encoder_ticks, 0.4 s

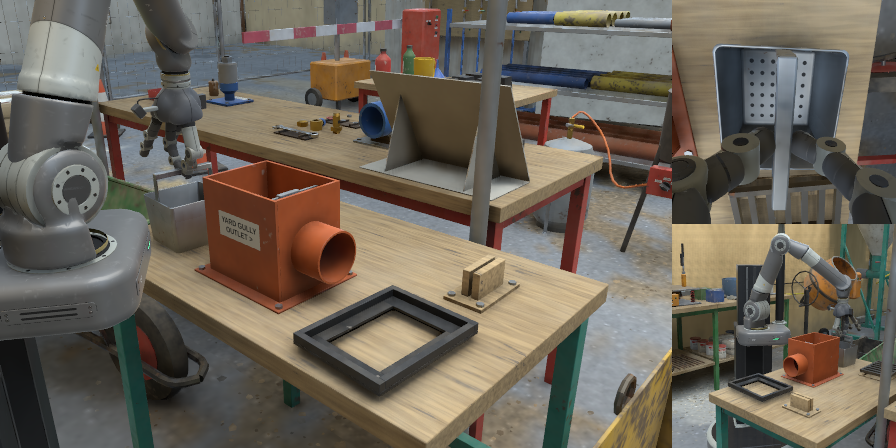R joints -44 16 31 113 -23 59 -59, 210 459 174, -3 5 -100, -52 85 6, 8, tips 0 -18 175, 30 120 161, 0 13 178, -30 120 161. Torso joints 644. Base. Camera 298 -865 545, 17 91 -37, 98 -19 -1
1550,2232,2396,3332,1782,2724,1373,8,0,-18,175,30,120,161,0,13,178,-30,120,161,644,0,0,2048

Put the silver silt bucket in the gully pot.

1557,2212,2401,3318,1784,2761,1351,0,0,3,165,30,108,170,0,-20,159,-30,108,170,645,0,0,2048
